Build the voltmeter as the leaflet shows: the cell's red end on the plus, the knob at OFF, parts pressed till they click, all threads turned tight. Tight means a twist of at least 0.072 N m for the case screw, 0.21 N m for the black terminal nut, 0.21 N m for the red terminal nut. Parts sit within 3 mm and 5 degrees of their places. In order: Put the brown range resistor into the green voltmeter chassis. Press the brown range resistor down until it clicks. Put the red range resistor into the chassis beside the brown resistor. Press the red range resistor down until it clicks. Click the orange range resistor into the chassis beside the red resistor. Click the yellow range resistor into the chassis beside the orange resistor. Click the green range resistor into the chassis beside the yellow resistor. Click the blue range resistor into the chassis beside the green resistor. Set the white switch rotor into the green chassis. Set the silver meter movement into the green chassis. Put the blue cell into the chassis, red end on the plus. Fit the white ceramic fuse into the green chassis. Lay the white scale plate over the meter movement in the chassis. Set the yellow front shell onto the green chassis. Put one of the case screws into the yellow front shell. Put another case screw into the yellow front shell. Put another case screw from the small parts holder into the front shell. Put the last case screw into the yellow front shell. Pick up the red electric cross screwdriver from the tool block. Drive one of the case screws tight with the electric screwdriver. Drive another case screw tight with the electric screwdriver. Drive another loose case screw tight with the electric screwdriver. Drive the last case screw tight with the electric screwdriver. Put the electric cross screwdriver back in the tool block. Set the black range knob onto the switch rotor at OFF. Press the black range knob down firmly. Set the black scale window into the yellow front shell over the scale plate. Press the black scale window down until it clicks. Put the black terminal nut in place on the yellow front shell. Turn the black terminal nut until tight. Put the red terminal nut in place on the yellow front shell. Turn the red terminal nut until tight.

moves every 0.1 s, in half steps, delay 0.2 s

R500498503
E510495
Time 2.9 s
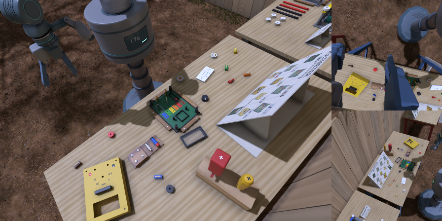C556 R389619378500600501578499563090e406481437

E535481
E568463
E597447
E613438
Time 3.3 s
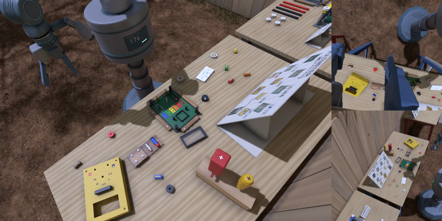C556 R389619378500600501578499563090e406481437

E611440
E590451
E556469
hold
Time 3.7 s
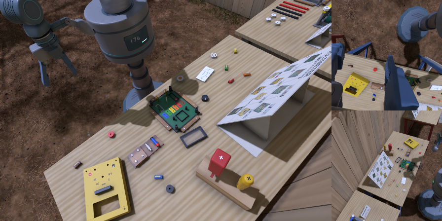C556 R389619378500600501578499563090e406481437

hold
hold
hold
hold
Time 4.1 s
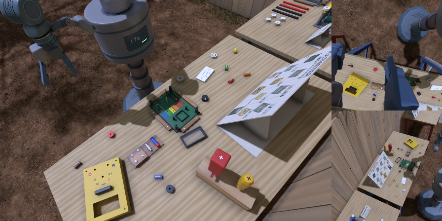C556 R389619378500600501578499563090e406481437

hold
E500502
E500518
E500547
E500581
E500608
E500621
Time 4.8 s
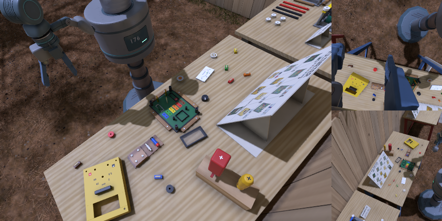C556 R389619378500600501578499563090e406481437

E500616
E500594
E500560
hold
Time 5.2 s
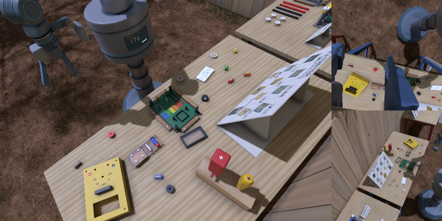C556 R389619378500600501578499563090e406481437

hold
hold
hold
hold
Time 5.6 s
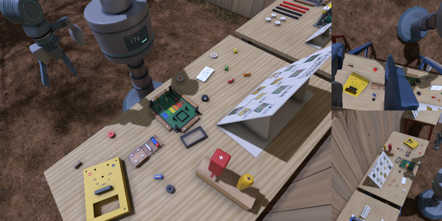C556 R389619378500600501578499563090e406481437

hold
E500499
E500487
E500469
E500458
E500464
hold
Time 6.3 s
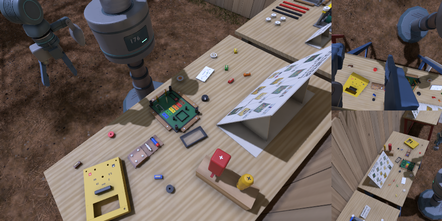C556 R389619378500600501578499563090e406481437

hold
hold
hold
hold
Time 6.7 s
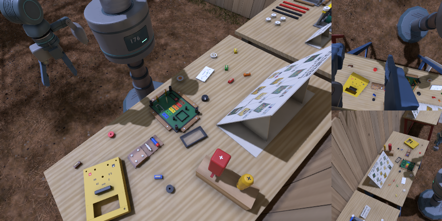C556 R389619378500600501578499563090e406481437

hold
R499496482
R499494456500498500500
R499496428501496498500
R498494408501494498500
R496494395500492497500
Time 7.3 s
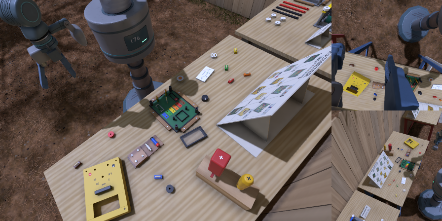C556 R389618372501600501577499563090e405485432

R497494390500492497460
R498494390498492499460
R499492388499492499460
R497492388499492499500
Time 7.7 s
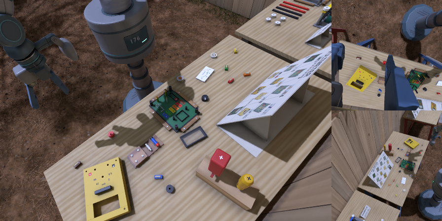C556 R388618348503600503574496568090e404497418

R495494390499492499467
R497494393499492499500
R498494401499494499500
R498494422499496499500
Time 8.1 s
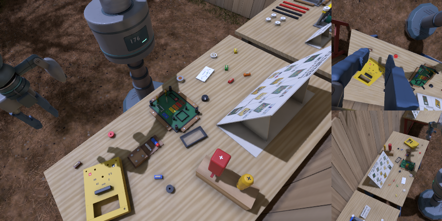C556 R388617320504600505569494573041e403515403

R499494446
R500496473
hold
hold
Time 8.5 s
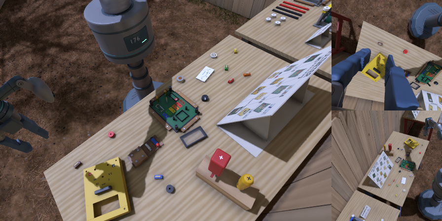C556 R388616307505600505567493574041e402531395

hold
hold
hold
R500494506
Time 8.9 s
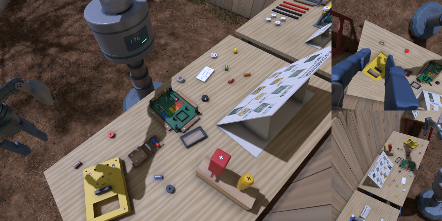C556 R388617306504600504567494574041e402531395

hold
R501494507
hold
hold
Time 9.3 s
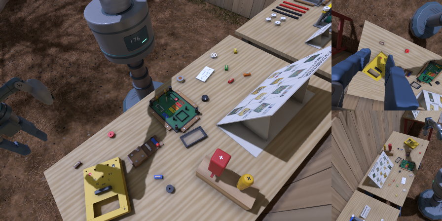C556 R387616307504600504567494574041e402530396

hold
R500500503
R500506503e500524494
R500516506e500534494
R500528506e499544496
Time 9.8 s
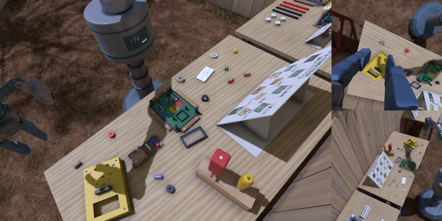C556 R387617306504600504567494574041e402531395

R501536504e500552494
R501544504e500558494
R501552504e499560493
R500550503e499560493
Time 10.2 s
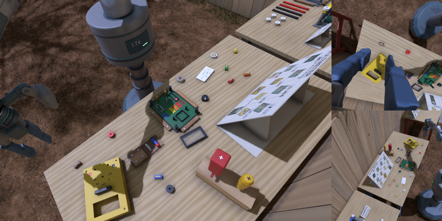C556 R387624307504600504567494574041e402540396

R500546503e500556494
R501536504e499552496
R500538506e499554496
R501540504e499556496
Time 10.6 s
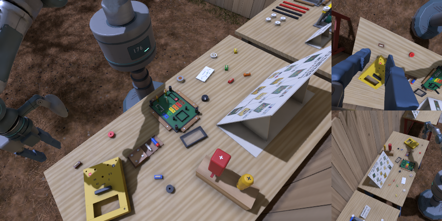C556 R387637307504600504567494574041e402550395

R501542504e500556494
R501540504e500554494
R500540503e499554496
R500538503e500554494
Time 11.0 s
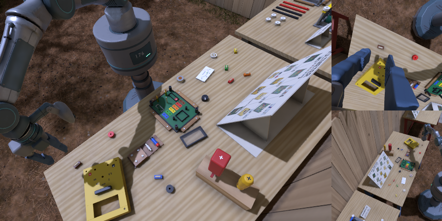C556 R388645307504600504567494574041e402560395

R501540504e499554496
R501540504e499554496
R500538503e499554496
R500538503e499552496
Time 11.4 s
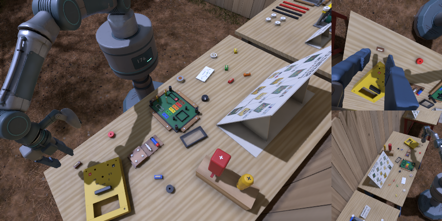C556 R388655307504600504567494574041e402569395

R500536506e499550496
R501530504e500550497
R500520503e500542497
R500508503
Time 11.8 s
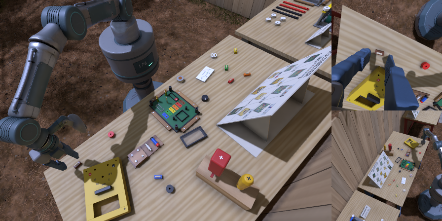C556 R387664307504600504567494574041e402578395

hold
hold
hold
hold
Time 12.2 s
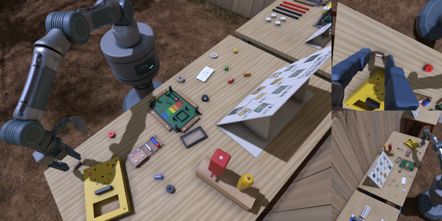C556 R387666307504600504567494574041e402580396

hold
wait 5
R504506499
R507516493
R509522489
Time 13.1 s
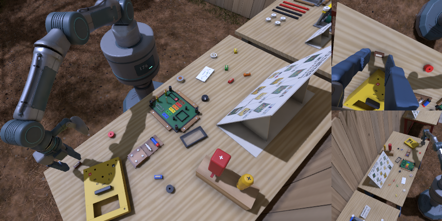C556 R387666307504600504567494574041e402581395

R507522490
R504516496
R501512501
R501512501500502500500
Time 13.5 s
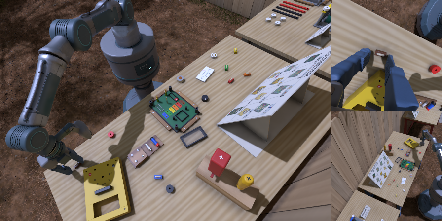C556 R389671304504600504567494574041e403587393

R500516503
R501516504
R501510504
hold
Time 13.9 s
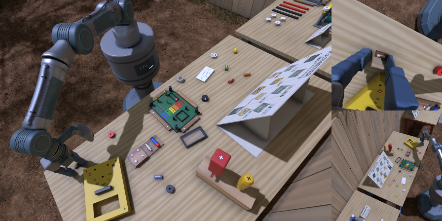C556 R389675304504600505568494573041e403589392

hold
R501508504500500500477
hold
hold
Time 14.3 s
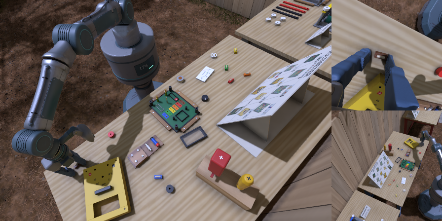C556 R389675304504600505568494573041e403589392

hold
hold
hold
hold
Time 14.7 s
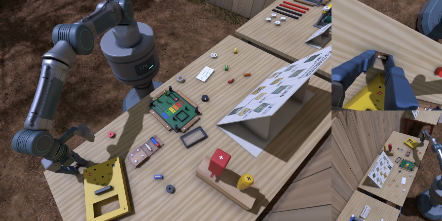C556 R389675304504600504568494573029e403589392

hold
R501484504
R505458506
R522428518500506500500
R547420533500516500500
R576442549500526500500
R593474561500536500500
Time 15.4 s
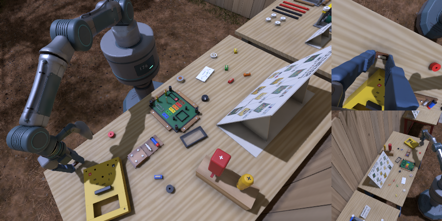C556 R392665306504600504571494571029e406577396

R602492565501542498500
R602496567501544498500
R603498566501548498500
R603496566501550498500
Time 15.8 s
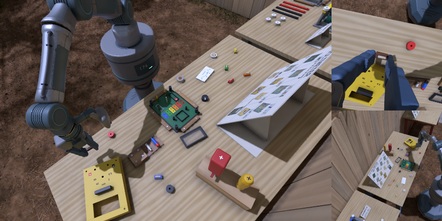C556 R413660318505600503588495548029e417558406

R602496564499550497500
R603496565499552498500
R603496566500552498500
R602496566502552498500
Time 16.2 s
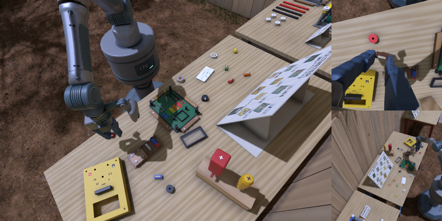C556 R435660332505600500599495512029e427546416

R603498564502552498500
R602496565500552498500
R602496566500550498500
R602496566499548498500
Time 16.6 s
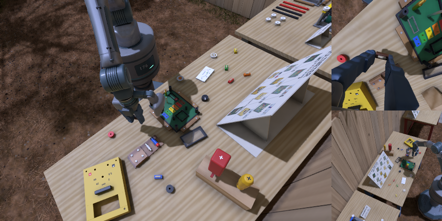C556 R461660348505600498594495467029e437540425

R603498565501546497500
R601500566501544497500
R597508561500538497500
R586520556502532499500
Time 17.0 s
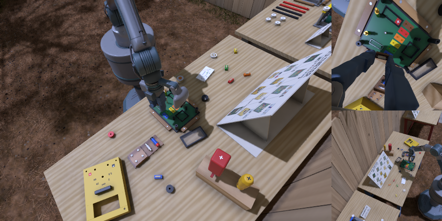C556 R480660360504600496579494439029e447537432

R554534536501520499500
R523540516
R505526504
R499508502
